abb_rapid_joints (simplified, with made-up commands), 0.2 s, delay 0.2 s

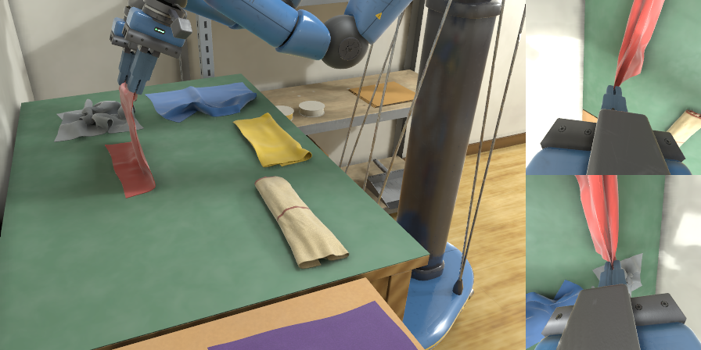R joints -11 32 83 -4 -94 -80, 679 -116 956, 37 1 -93, 93 0 37, 4. L joints -12 33 92 -6 -98 -80, 679 107 1017, 46 0 -89, -89 1 -46, 2. Torso joints 687. Base. Camera 767 962 1312, -31 -81 -50, -93 36 -2
T_ROB_R: MoveAbsJ [-10.8,31.8,83.5,-3.5,-93.7,-80.1], v10, fine, tool0;
T_ROB_R: g_MoveTo 3.8;
T_ROB_L: MoveAbsJ [-12.3,32.8,92.0,-5.6,-98.1,-80.1], v10, fine, tool0;
T_ROB_L: g_MoveTo 1.8;
Set_torso [686.7];
Set_base [0.0,0.0,0.0];

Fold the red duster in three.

T_ROB_R: MoveAbsJ [-10.9,31.6,83.6,-4.0,-94.1,-79.7], v10, fine, tool0;
T_ROB_R: g_MoveTo 0.0;
T_ROB_L: MoveAbsJ [-12.3,32.6,92.4,-5.6,-98.8,-80.1], v10, fine, tool0;
T_ROB_L: g_MoveTo 0.0;
Set_base [0.1,0.0,0.0];
